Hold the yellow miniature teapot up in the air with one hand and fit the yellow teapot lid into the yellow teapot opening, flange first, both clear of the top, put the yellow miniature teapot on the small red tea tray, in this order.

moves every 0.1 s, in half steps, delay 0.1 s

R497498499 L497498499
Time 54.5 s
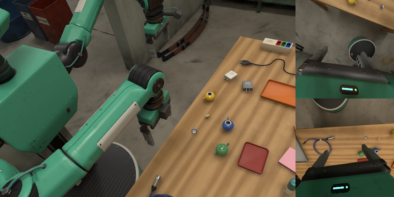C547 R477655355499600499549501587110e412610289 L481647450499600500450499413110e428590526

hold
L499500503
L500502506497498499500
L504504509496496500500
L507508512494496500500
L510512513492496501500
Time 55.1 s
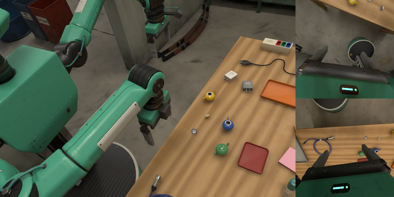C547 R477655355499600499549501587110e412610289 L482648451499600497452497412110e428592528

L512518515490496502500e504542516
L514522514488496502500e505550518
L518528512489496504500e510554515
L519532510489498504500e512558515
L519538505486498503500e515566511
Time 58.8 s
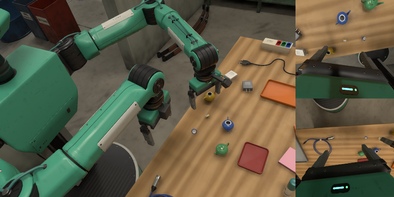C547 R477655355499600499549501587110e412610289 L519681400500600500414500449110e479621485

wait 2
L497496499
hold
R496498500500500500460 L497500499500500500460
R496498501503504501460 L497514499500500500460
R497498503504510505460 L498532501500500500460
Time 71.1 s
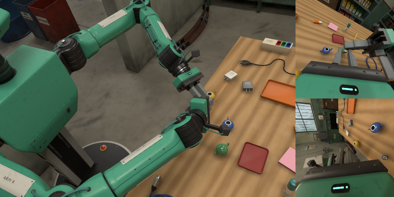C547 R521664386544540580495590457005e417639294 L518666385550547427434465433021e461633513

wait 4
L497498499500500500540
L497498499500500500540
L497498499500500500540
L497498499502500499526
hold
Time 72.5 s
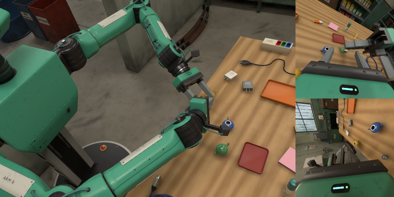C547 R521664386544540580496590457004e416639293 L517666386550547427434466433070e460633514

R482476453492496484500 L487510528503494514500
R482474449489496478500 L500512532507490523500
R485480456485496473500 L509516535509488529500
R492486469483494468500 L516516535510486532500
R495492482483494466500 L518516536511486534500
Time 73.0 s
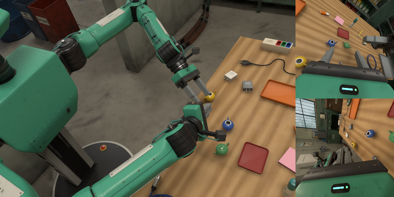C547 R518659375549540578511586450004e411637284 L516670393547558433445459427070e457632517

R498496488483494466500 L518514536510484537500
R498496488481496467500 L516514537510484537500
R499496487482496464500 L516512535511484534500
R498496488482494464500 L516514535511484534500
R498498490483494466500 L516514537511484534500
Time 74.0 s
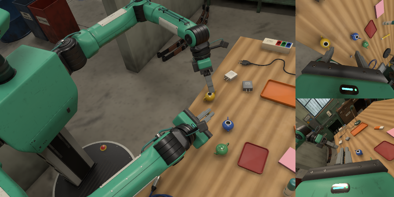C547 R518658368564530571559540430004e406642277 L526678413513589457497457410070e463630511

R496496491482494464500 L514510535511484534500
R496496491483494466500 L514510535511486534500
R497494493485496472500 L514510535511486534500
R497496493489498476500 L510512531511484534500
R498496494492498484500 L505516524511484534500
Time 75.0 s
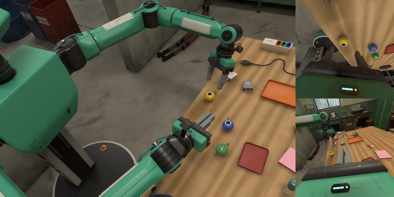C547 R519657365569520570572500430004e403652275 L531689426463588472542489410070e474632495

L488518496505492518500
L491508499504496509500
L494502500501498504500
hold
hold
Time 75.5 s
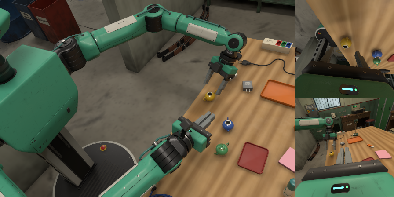C547 R518657365568520570572500430004e403652275 L529693425451583473549500413070e477633490

hold
hold
L497496499
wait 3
L495506498
L494518496
L491532493
L488538492
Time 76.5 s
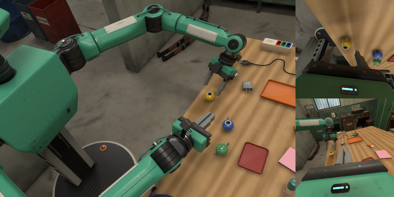C547 R518657365568520570572500430004e403652275 L528695425451583473549500413070e477634490

L488538492
L489532494
L492520495
L495510498
hold
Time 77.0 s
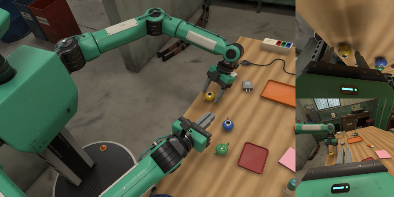C547 R519657365568520570572500430004e403652275 L526705423451583473549500413070e477638489

L497498499
hold
L496498500500502500500
hold
L497498499
L497496499500500500466
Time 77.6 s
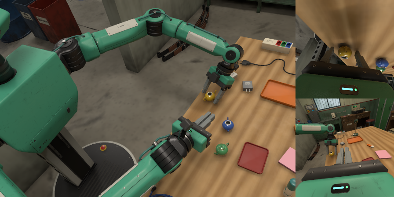C547 R518657365568520570572500430004e403652275 L526705423451583473548500412070e477638489

L497496499
hold
hold
hold
L497492499
L497484499499498498500
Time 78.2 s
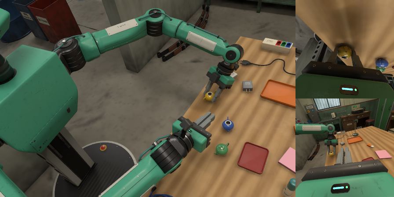C547 R519657365568520570572500430004e403652275 L526705423451583473548500412044e477638489

L497468499499494498490
L496454495500492500500e498482505
L495444482500490500500e502478499
L496442467500486500500e501480497
L492446447500484500500e505486490
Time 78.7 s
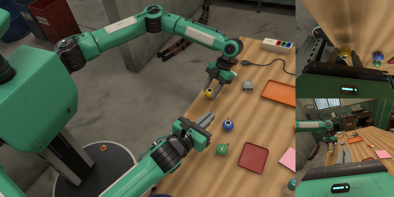C547 R518657365568520570572500430004e403652275 L526697421453583470553500415044e476635491

R496498501 L489452432498486501500e512488480
R493502509 L486460420498486501500e516490468
R490508519498500501500 L486468413500486500500e516488464
R488516535495500504500 L487468411500486500500
R486522546494500507500 L488468413499486498500
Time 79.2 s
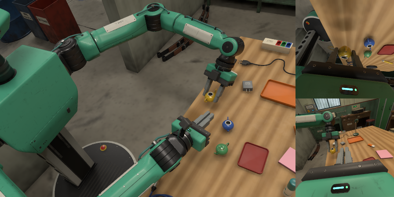C547 R518659367568520570572500430004e403651275 L523686403457583464564500423044e478631487

R488526552494500507500e526446524 L488474423497488499500
R492524550496500506500e526450529 L488478436498492501500
R496516540497500503500e522470528 L492482456500494500500
R499510526e515496522 L493488471500496500500
R501504513498500501500e511510517 L496492484
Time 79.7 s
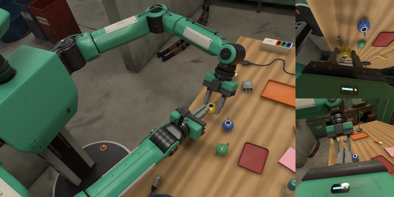C547 R517665379567526569572501430004e409637281 L521680385460583460571500429044e482628478

R501502508e507514512
Re502512506
hold
hold
hold
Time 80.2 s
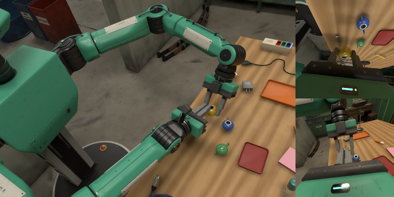C547 R518666381567527569572501430004e411637283 L520679383460583460571500430044e482628477

R494496500
hold
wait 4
Re501512502
R494496502e501510504
Re501510504
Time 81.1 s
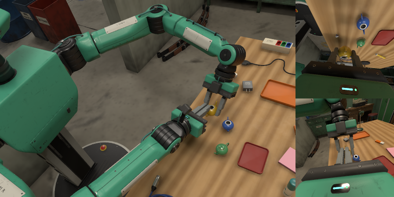C547 R517666381567527569572501430004e411637283 L520679383460583460571500430044e482628477

hold
R494500500
hold
R500498504
R504500509
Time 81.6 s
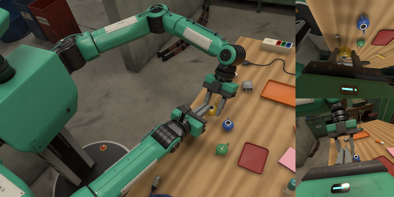C547 R517666381567527569572501430004e410637283 L520679383460583460571500430044e482628477

R509502518
R515502522498502501500
R515504522
R511504517498500501500
R505506509
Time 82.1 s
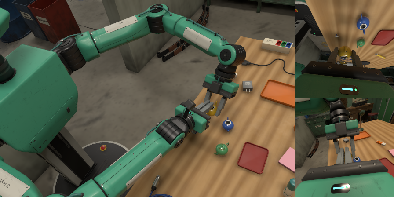C547 R521667386567528569571500430004e414638288 L520679383460583460571500430044e482628477

R499502503
R496500500
hold
hold
hold
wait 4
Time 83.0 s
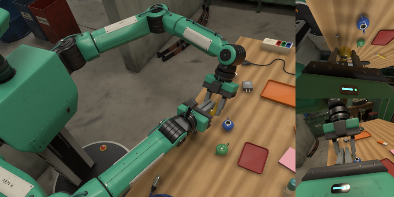C547 R522668387567529569572500430004e414641290 L520679383460583460571500430044e482628477

hold
R497500499
R497502499
R496504500
R496504500
R496504500
hold
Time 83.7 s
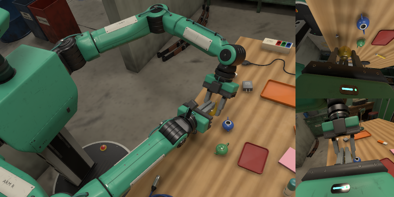C547 R523670387567529569572500430004e414642290 L520679383460583460571500430044e482628477

R496500500
hold
hold
R496500500500500500512
hold
hold
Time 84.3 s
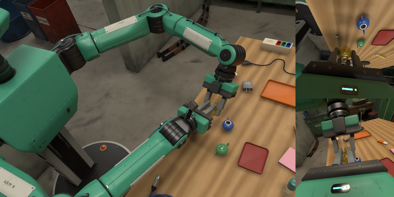C547 R523671387567529569572500430016e414643290 L520679383460583460571500430044e482628477

R494496502
R494494502
R493492498
R488484492
R478476483
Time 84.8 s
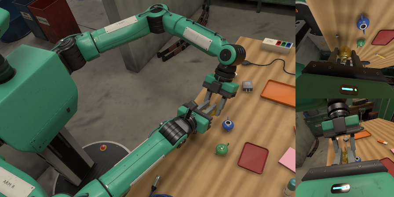C547 R522670386567529569572501430016e414643290 L520679383460583460571500430044e482628477

R464462469
R452452452
R442446445
R440450446
R449460457
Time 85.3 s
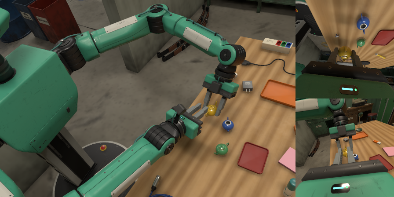C547 R512660375567529569572500430016e407629278 L520679383460583460571500430044e482628477

R463470471
R477482485
R487492494
hold
hold
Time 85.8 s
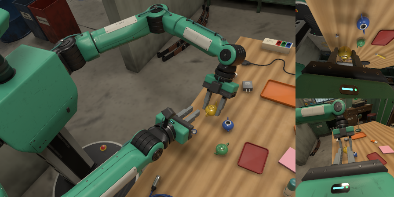C547 R506654369567529569572501430016e401623270 L520679383460583460571500430044e482628477

hold
L503498492499496498500
L512498480499492498500
L523500465502486499500
L537500451502480499500
L550502436502474499500
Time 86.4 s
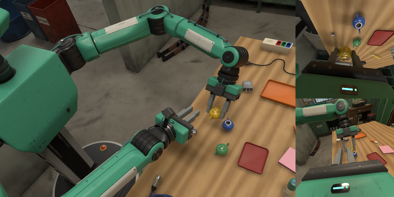C547 R506654369567529569572500430016e401623270 L524679378464583457576500436044e483628474

L559502426499470498500
L563504420501468497500e518502407
L564506422501466497500e513504407
L559512426501468497500e509506407
L553522437499472498500
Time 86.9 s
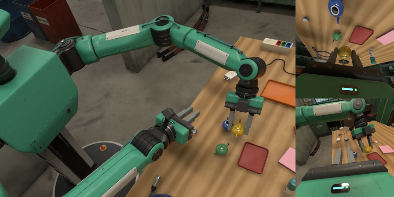C547 R506654369567529569572501430016e401623270 L541681358476583450591501459044e487629454

L541538450499478498500
L529550463501482497500
L517552476501488497500
L508548488499492498500
L504536494
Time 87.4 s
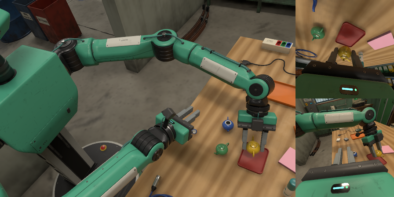C547 R506654369567529569572501430016e401623270 L549693347485584447597501474044e487635438

L501522497500498500500
L499508498
L497502499
L496498500
hold
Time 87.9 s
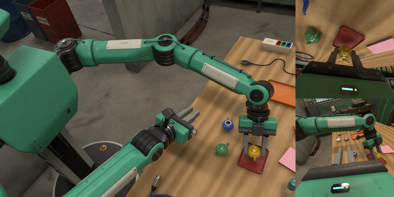C547 R506654369567529569572501430016e401623270 L550698346486584447597501475044e487638435

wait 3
L498502501
L498510501
L498518501
L500522500
L498522501
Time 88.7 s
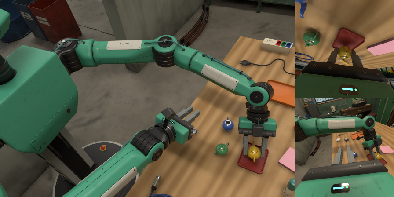C547 R506654369567529569572501430016e401623270 L551700347486584447597501475044e487640435

L496518500
L496510500
L497504499
hold
hold
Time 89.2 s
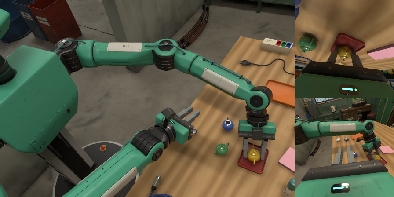C547 R506654369567529569572500430016e401623270 L551704346486583447597501475044e486642433

hold
L496498501502500499510
hold
L496498500
L496496500500500500500
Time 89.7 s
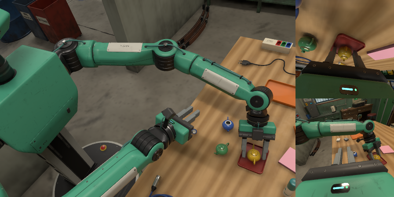C547 R506655369567529569572501430016e401623270 L551705347486584447597501475054e486642433

L496494501
L497488503
L498476505
L499462509e502480499
L499442515e502468510
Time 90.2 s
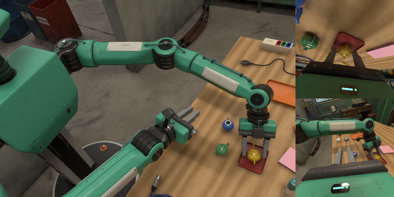C547 R506654369567529569572501430016e401623270 L551702347486584447597501475054e486641434

L502424521e501462515
L503416525
L500420523
L501436519
L500454511
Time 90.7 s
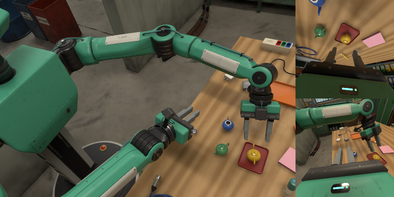C547 R506654369567529569572500430016e401623270 L553683353486584447597501475054e487631440

L498472505
hold
L496496501
hold
hold
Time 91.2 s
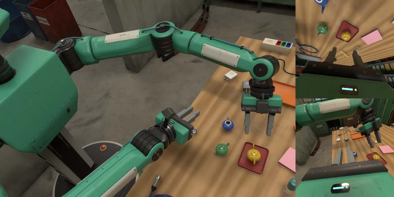C547 R506654369567529569572501430016e401623270 L553678354486584447597501475054e487628441

hold
hold
hold
hold
hold
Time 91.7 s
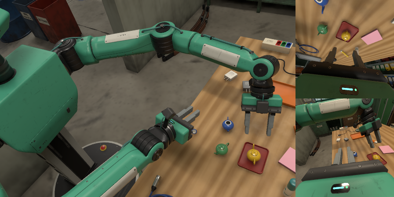C547 R506654369567529569572501430016e401623270 L553678354486584447597501475054e487628442

hold
hold
hold
hold
hold
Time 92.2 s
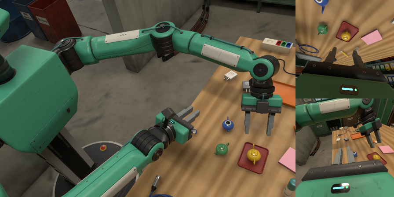C547 R506654369567529569572501430016e401623270 L553678354486584447597501475054e487628442

done
